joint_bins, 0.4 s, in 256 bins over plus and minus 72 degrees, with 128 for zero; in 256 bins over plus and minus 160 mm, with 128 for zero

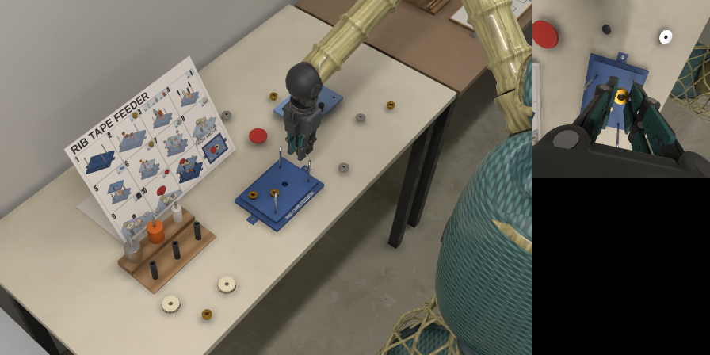R joints 132 34 49 120 -65 -63 -9, 613 -103 142, 0 -1 -100, -97 23 0, 20. Torso joints 570. Base. Camera 154 985 1486, 28 -56 -78, -89 -46 0

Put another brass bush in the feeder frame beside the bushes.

119 118 127 123 123 136 133 22 128 128 128 128
